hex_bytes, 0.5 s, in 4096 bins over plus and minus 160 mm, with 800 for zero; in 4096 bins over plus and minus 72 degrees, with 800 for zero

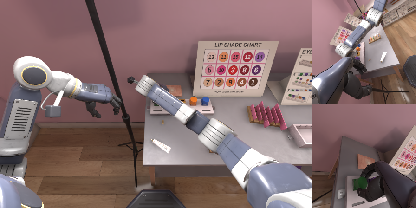R 9 605 493, 0 100 0, 50 0 86, 30, tips 15 24 124, 24 70 125, 6 70 125, -10 42 56, -22 42 51. L -175 431 287, 0 100 0, -94 0 -35, 43, tips 15 -18 125, 23 -76 125, 6 -76 126, -10 -40 66, -22 -39 60. Base. Head 0 53. Camera 663, 0 80 60, 100 0 0

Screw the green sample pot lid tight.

8027FF7FE80180878C97B7EE71F82480D89A80E80089381E8017F080F7FC7F18117FF8008018008008008D5800800800800800800800800800800800800800800800800800800800800
